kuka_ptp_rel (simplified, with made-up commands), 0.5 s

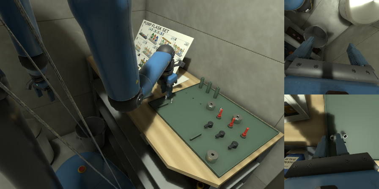R joints -15 6 91 -5 -86 -156, 505 -124 771, 19 -3 -98, -16 -99 0, 26. L joints 78 -3 71 0 -68 -60, 144 510 607, 0 0 -100, -30 95 0, 94. Torso joints 682. Base. Camera -111 -480 1290, 61 51 -61, 66 -75 2

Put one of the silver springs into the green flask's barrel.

R: PTP_REL {A1 0.04, A2 0.00, A3 -2.69, A4 -0.01, A5 2.69, A6 0.18}
